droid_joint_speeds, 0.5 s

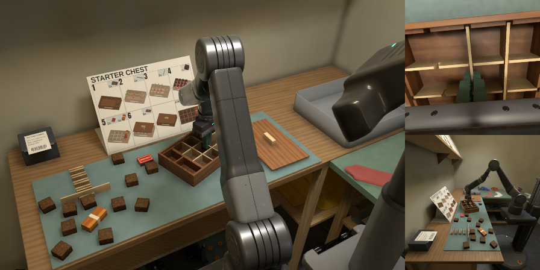R joints 12 52 74 0 54 -31, 604 -180 893, 0 -1 -100, -34 94 -1, 3. Torso joints 485. Base. Camera -312 363 1741, 69 -40 -60, -48 -88 2

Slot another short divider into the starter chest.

[0.00, 0.00, 0.00, 0.00, 0.01, 0.01, 0.87, 0.000, 0.000, 0.000, 0.000]
